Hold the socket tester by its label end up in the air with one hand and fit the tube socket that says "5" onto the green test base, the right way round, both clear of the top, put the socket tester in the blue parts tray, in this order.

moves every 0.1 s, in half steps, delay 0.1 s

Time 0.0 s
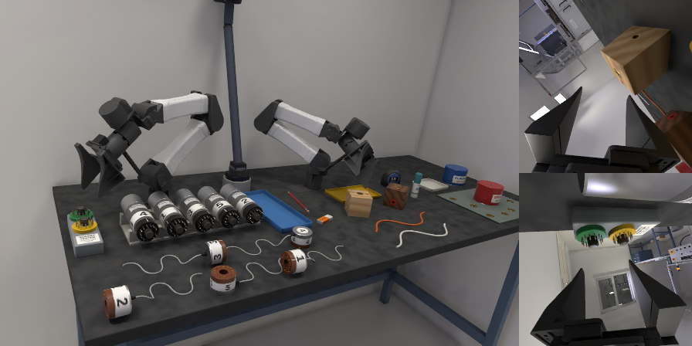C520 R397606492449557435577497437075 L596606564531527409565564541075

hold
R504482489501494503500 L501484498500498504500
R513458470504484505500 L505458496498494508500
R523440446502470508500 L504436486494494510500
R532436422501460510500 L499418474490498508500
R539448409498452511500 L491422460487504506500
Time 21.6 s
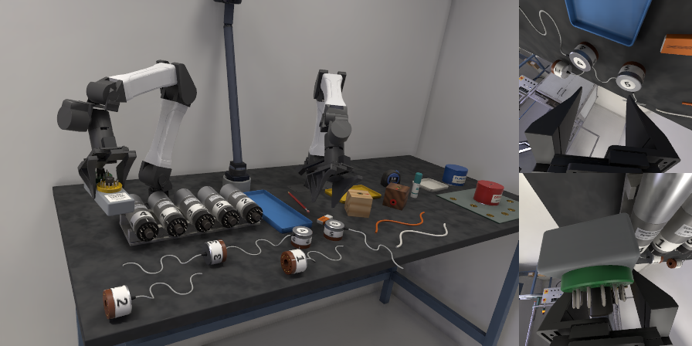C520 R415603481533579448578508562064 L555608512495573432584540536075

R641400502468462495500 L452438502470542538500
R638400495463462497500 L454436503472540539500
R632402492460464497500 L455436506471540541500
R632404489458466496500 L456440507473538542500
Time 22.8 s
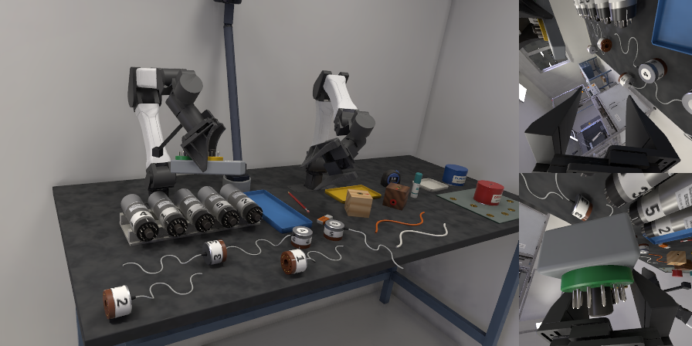C520 R482583492571563468514531594064 L541588512434531432555582484075

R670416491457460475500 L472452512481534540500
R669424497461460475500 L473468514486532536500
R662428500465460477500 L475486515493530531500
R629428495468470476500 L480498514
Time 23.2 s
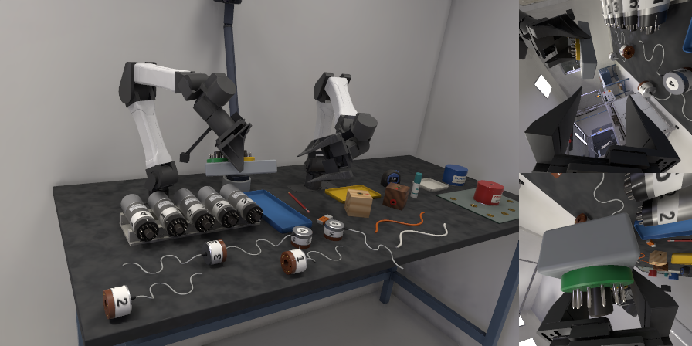C520 R500583496576561479496537593064 L538582512423515439540587471075

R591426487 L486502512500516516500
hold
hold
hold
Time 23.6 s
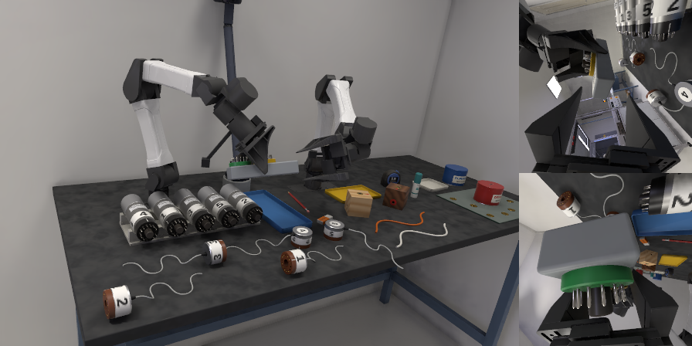C520 R512584498578561487484540590064 L536581513417508445530589467075

hold
hold
hold
L484504472499504509500
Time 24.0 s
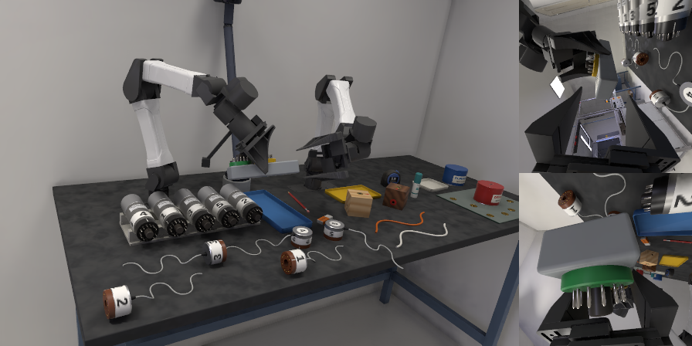C520 R512584498579560487484541590064 L536580513417506445529589465075

L471494443494504515500
L454494429493504517500
L440486428492504514500
L432476442489504510500
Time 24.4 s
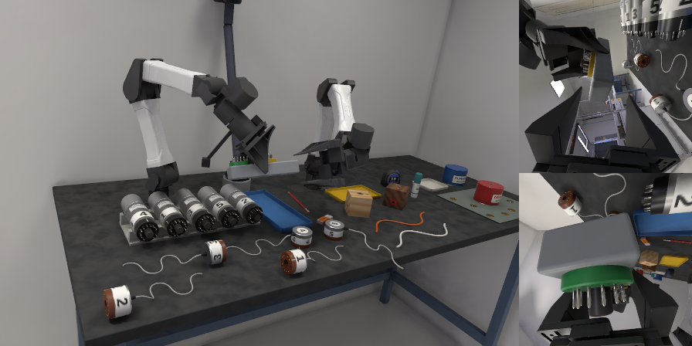C520 R512584498579560487484541590064 L532583508415503447524591466075

L433472451487504506500
L450478463
hold
hold
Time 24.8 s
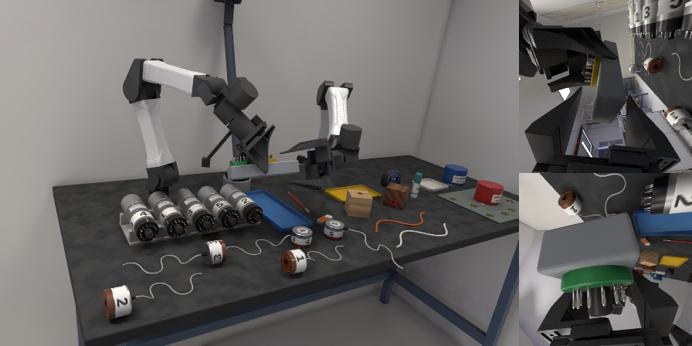C520 R512584498579560487484541590064 L522580503413499451520590461075

L498494480
hold
hold
L498496483499498502464
hold
